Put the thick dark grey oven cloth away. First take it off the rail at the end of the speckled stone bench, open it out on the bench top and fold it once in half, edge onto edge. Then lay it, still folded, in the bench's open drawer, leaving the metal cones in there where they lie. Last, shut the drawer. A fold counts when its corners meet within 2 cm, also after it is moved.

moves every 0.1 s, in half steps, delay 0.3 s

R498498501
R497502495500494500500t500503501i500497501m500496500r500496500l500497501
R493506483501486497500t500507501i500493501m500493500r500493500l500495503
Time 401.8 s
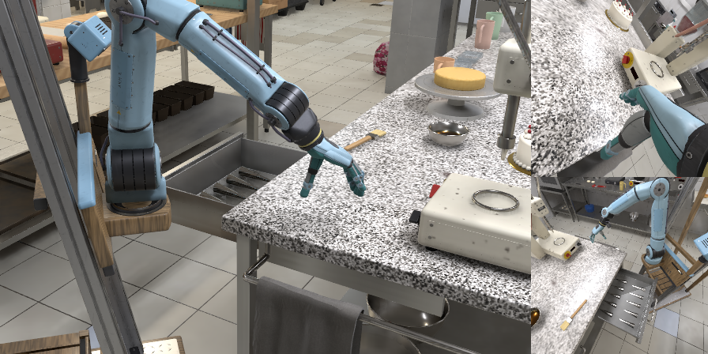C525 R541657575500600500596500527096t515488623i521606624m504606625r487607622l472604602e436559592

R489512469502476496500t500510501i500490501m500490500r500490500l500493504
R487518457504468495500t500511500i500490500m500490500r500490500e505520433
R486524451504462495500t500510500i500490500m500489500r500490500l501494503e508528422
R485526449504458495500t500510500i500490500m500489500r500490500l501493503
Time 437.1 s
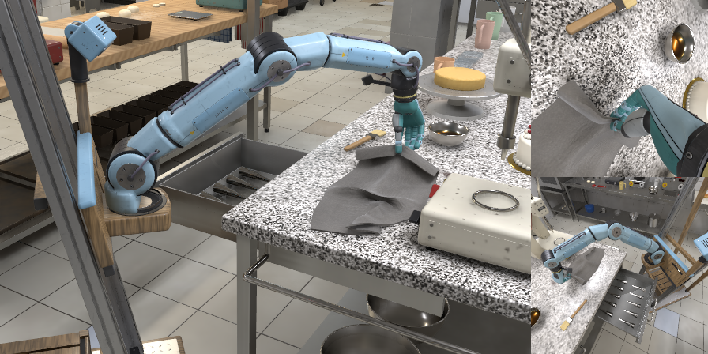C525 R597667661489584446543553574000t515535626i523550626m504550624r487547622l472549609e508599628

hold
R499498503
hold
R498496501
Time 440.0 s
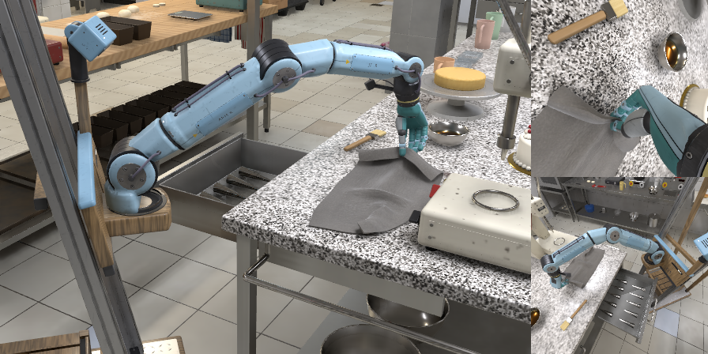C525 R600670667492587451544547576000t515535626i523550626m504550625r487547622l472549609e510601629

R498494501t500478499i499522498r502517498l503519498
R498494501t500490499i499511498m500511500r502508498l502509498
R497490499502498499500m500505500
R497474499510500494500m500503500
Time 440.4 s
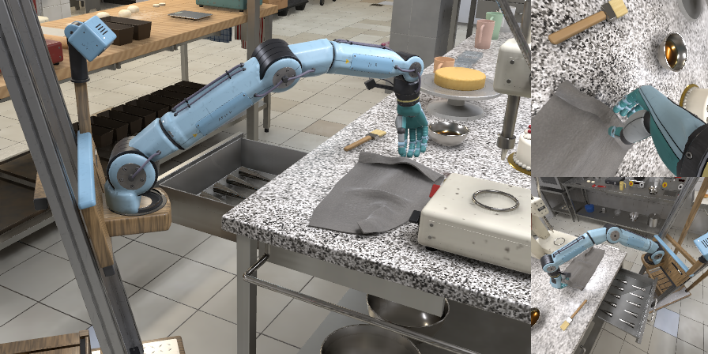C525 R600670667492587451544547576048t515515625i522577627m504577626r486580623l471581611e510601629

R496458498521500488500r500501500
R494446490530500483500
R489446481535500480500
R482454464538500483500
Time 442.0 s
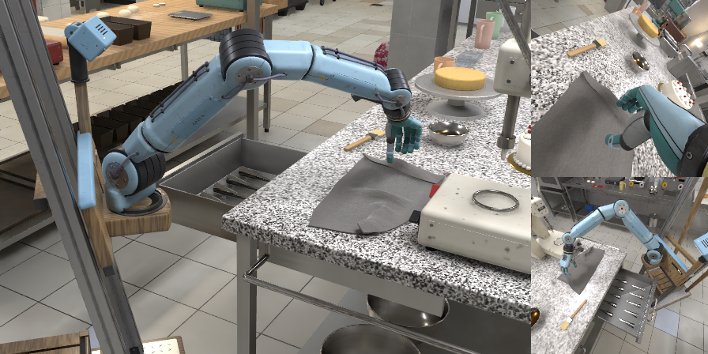C525 R590663646501600501550499587061t515509624i521584626m504584626r488585622l472586609e493587587

R496498500502500499500
R495500507504508495500
R492502518508516491500
R489506529513524486500
R487510537516530484500
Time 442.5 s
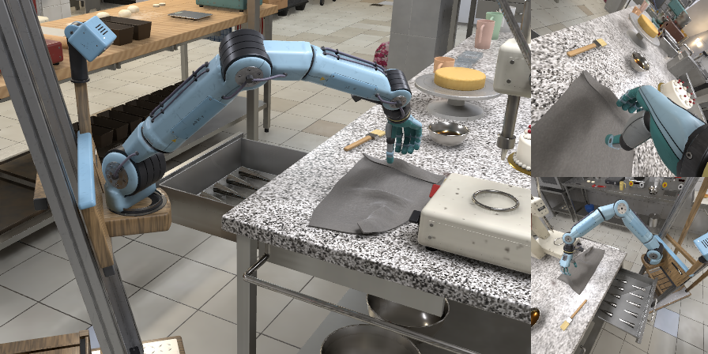C525 R590663646501600502551498586061t515509624i521584626m504584626r488585622l472586609e493587587

R484514541519536480500
R484514544519538480500
R483514542519538480500
R484514544520536479500
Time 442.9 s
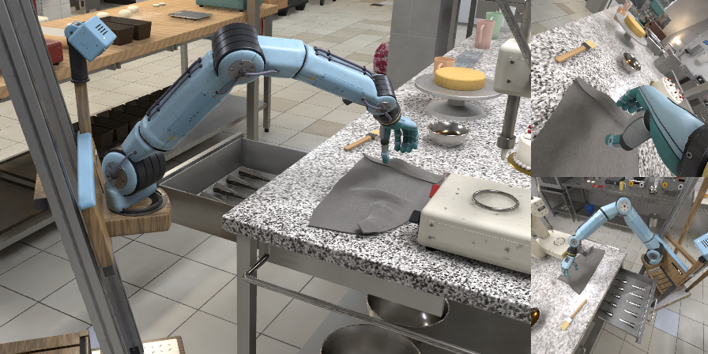C525 R589665653511599510564486576061t515509624i521584626m504584626r488585622l472586609e488583587

R484514544520536479500
R487516542519534480500
R494520538514528485500
R504524530509520488500
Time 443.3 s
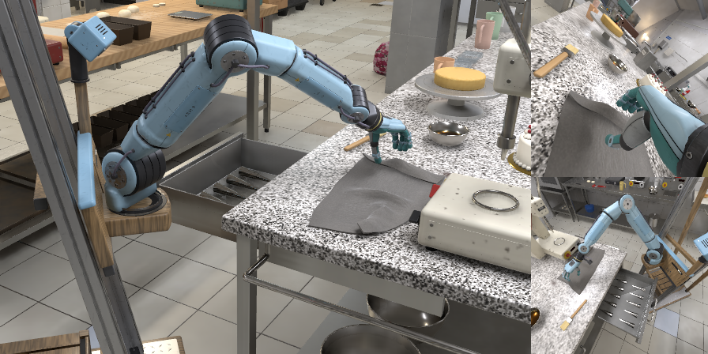C525 R587668660526595517576469557061t515509624i521584626m504584626r488585622l472586609e485580589

R515528526
R525526523
R536520523
R545508523
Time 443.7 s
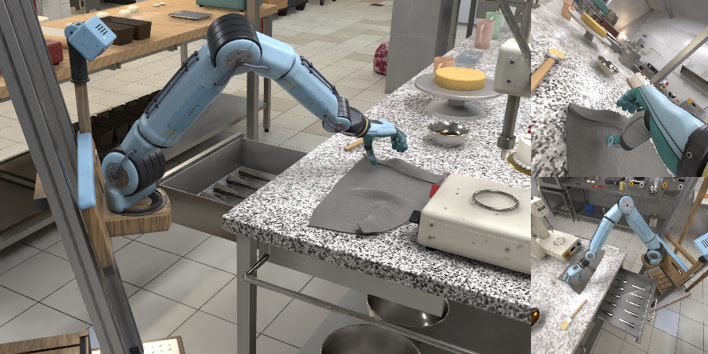C525 R588672666536591519580459544061t515509624i521584626m504584626r488585622l472586609e488581592

R551500524
R553498520
R555496512
R557498499
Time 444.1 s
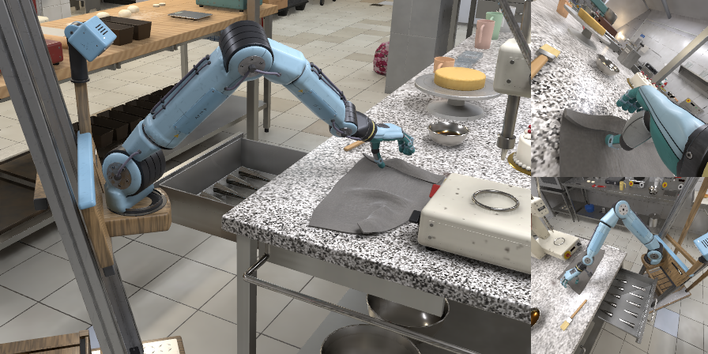C525 R595675670536591519580459544061t515509624i521584626m504584626r488585622l472586609e494585597

R559496487t500501500
R562496476
R563496473
R564496470
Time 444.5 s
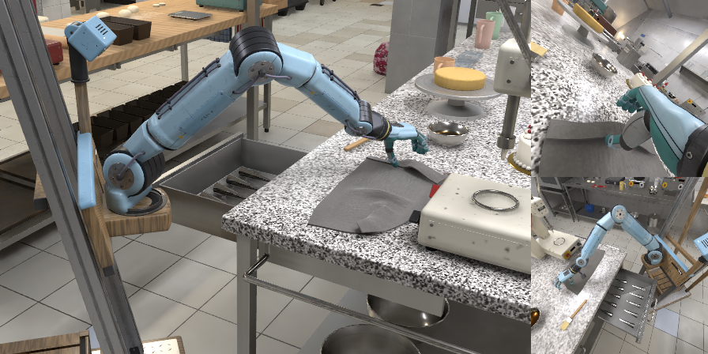C525 R606675671536591519580459544061t515509624i521584626m504584626r488585622l472586609e499589600

R564498470
R563496469
R563496469
R564496470
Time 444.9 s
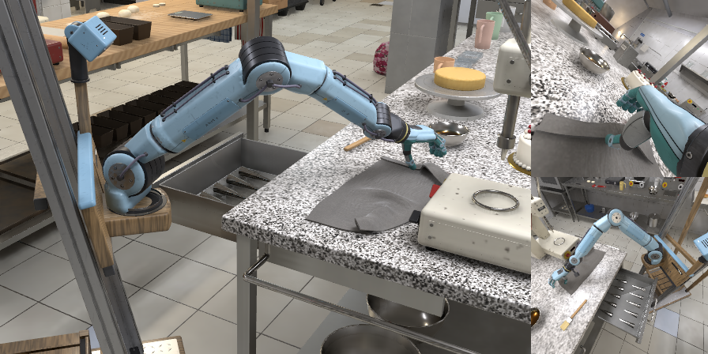C525 R617675666536591519580459544060t515509624i521584626m504584626r488585622l472586609e504595599

R564494479
R561492490
R559486506500500500500
R549478518498498504500
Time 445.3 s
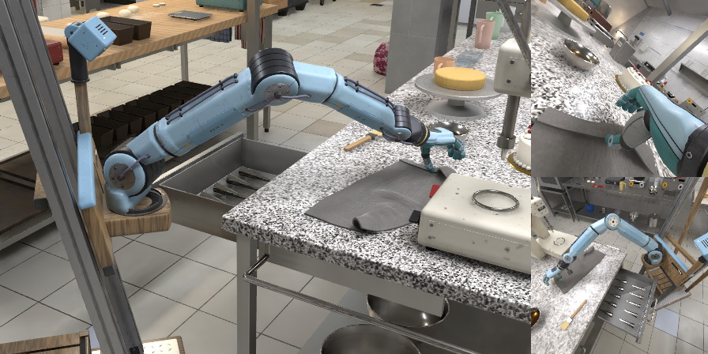C525 R629675661536591519580460544060t515509624i521584626m504584626r488585622l472586609e509602600

R522458522493490511500
R491442517488482519500
R457438502484476521500
R430450487484472521500e469456499
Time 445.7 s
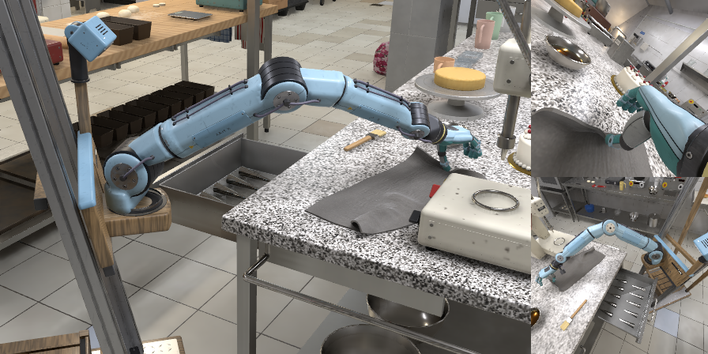C525 R637672663533593519580463546060t515509624i521584626m504584626r488585622l472586609e514606608

R404470470485468518500
R388488458484466516500
R380498451486464515500
R377502451485464513500
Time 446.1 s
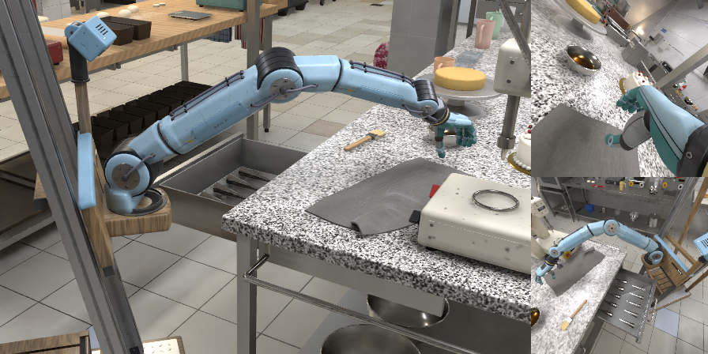C525 R627663661519597514575477561060t515509624i521584626m504584626r488585622l472586609e509599609

R374502450485464513500
R378502452485466513500
R396502458486470512500
R419502468490476510500
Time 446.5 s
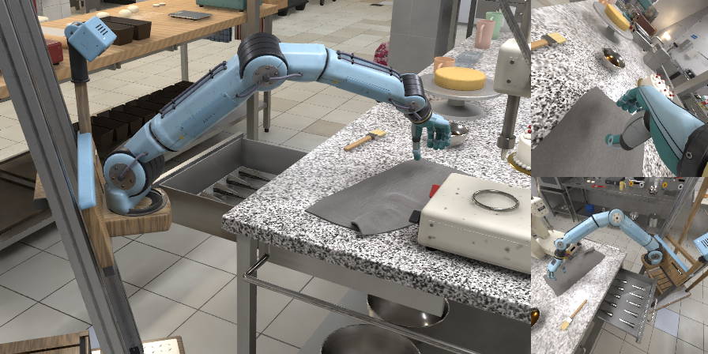C525 R606664652508599507562489578060t515509624i521584626m504584626r488585622l472586609e499589599

R451502482
R474500492
hold
hold
